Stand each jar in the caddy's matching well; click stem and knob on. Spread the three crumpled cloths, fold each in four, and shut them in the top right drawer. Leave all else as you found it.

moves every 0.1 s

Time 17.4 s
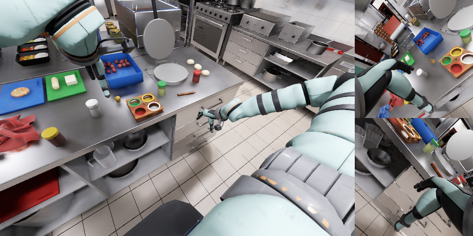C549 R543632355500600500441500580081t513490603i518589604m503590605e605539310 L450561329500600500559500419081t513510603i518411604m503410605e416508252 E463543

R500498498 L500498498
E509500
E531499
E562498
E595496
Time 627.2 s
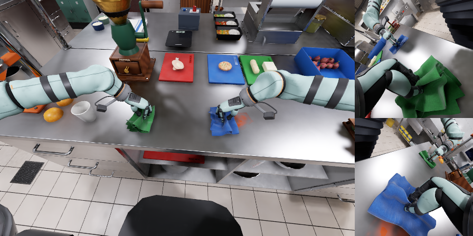C555 R543613326499600501401499511002t512524606i520538604m502540606e614546276 L464613330501600500400501506003t512476605i521462604m504460605e387554288 E506546

Rt503524492
R500500499
R500499499 L500500499
R500496500 L500497499
R500492500 L500493499
R500489499 L500489499t503479493
R500486498 L500486499
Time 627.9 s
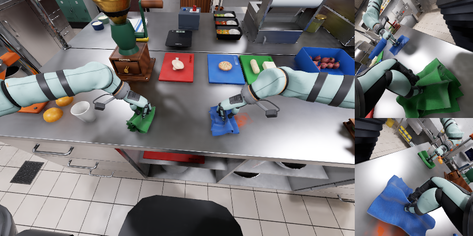C555 R543610325499600501401499511002t512524606i520538604m502540606e614545275 L464611330502600500400502506002t512476605i521462604m504460605e386552287 E506546

R500485498 L500484499
R500485499 L500484499
R500485499 L501485499
R500485499 L501485499
R500485499 L500486499
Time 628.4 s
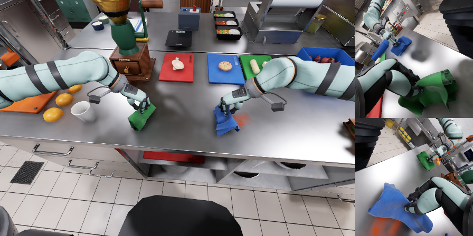C555 R543602325499600501401499511002t512524606i520537604m502540606e615541274 L464602330502600500400502506002t512476605i521462604m504459605e386549287 E506546

R500487499 L500487498
R500489499 L500489498
R500492499 L500492499
R500495499 L500495500
hold
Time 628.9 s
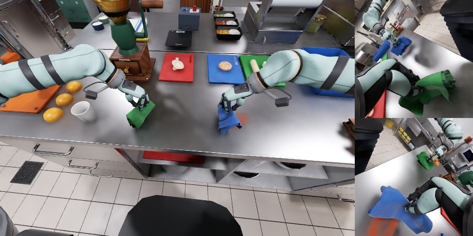C555 R543598325499600501401499510002t512524606i520537604m502540606e615539273 L464598330502600500400502506002t512476605i521462604m504459605e385547287 E506546

L500498499
hold
hold
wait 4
R499497498 L500497498
R497495496 L500494496
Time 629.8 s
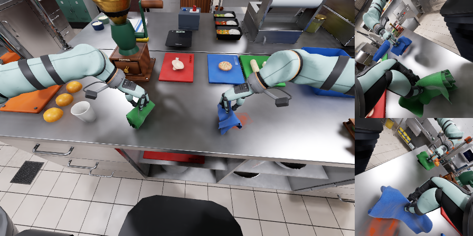C555 R542598325499600501401499510002t512524606i520537604m502540606e615538273 L464598330502600500400502506002t512476605i521462604m504459605e385546287 E506546

R494491494 L499490494
R492487493 L498488492
R491486492 L498486491
R492486492 L499486491
R494489493 L499490493
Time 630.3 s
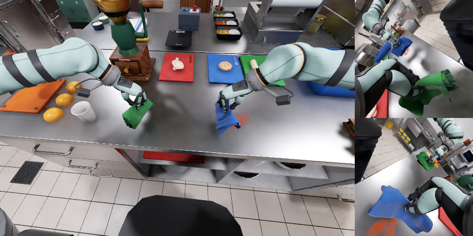C555 R539592322499600501401499511002t512524606i520537604m502540606e615535273 L464592326502600500400502506002t512476605i521462604m504459605e383543285 E506546

R496493496 L500494496
R498496498 L500496498
hold
hold
hold
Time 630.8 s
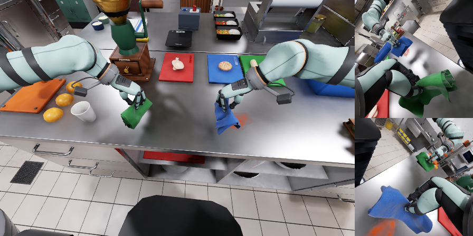C555 R537591321499600501401499511002t512524606i520537604m502540606e615535273 L463591326502600500400502506002t512476605i521462604m504459605e383542284 E506546

hold
B497497500
B489491500
B480484500
B471477500
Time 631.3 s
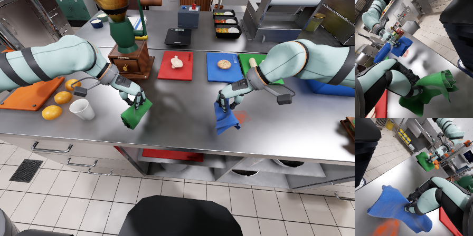C555 R538591320499600500401499510002t512524606i520537604m502540606e616534270 L464591324502600499400502506002t512476605i521462604m504459605e384542282 E506546

B463470501
B457465501
B453462500
B451460500
B451460501
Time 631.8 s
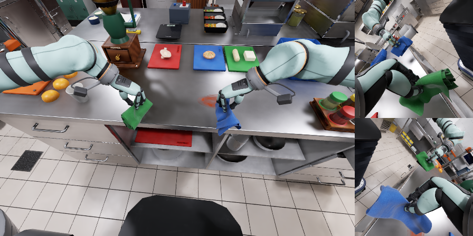C555 R538591321499600501401499511002t512524606i520537604m502540606e615534273 L463591325502600500400502506002t512476605i521462604m504459605e383542284 E506546

B452462501
R500499499 B457465500
B463470500
B470476500
B478483500
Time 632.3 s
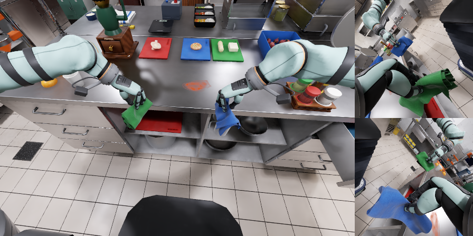C555 R537591322498600501401498511002t512524606i520537604m502540606e615535273 L463591326501600500400501506002t512476605i521462604m504459605e383543284 E506546

L497500501500500500500 B488490500
B497496500
B500496500
B500491501
B500485501
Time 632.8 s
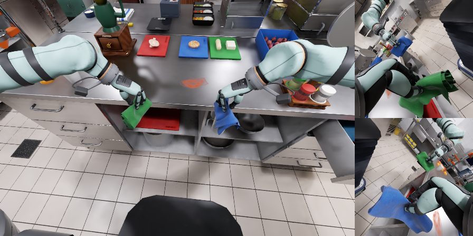C555 R538591321499600500401499511002t512524606i520537604m502540606e616535272 L464591325502600500400502506002t512476605i521462604m504459605e385542283 E506546

B500480500
B500475500
B500471500
B499466500
B499461501
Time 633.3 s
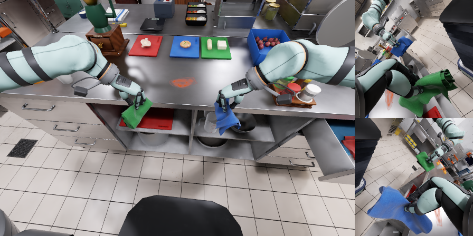C555 R538591321499600501401499511002t512524606i520537604m502540606e617535273 L463591326501600500400501506002t512476605i521462604m504459605e385542284 E506546

B500457501
B500453500
B499449500
B499445501
B499441501
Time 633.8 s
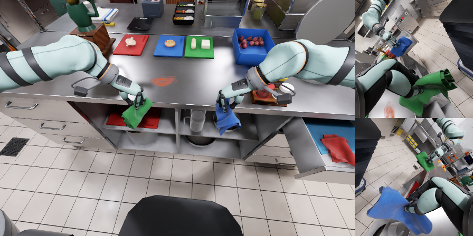C555 R538591321499600501401499511002t512524606i520537604m502540606e615535273 L464591325501600500400501506002t512476605i521462604m504459605e383542284 E506546

B499438501
B499436501
B499434501
B499432500
B499430500
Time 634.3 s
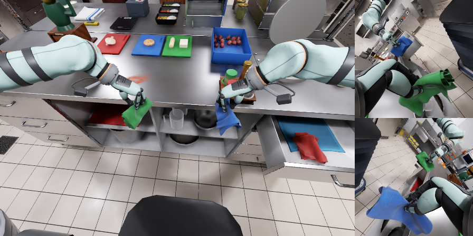C555 R538591321499600501401499511002t512524606i520537604m502540606e615535273 L463591325501600500400501506002t512476605i521462604m504459605e383542284 E506546

B499428501
B499427501
B499426501
B499426501
B499427501
